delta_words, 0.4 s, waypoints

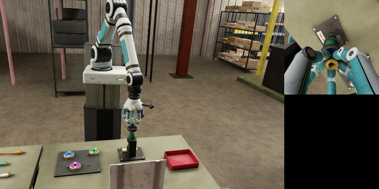R -16 584 1098, 0 100 0, -93 0 -37, 21, tips 0 -19 146, 18 -6 146, 11 15 146, -11 15 146, -18 -6 146. Base. Camera 786, 2 35 94, 100 -6 0

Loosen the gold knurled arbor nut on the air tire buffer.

R right 0 ccw 49 close 15t500510495i488504493m491488492r509489493l513504493 B500500500
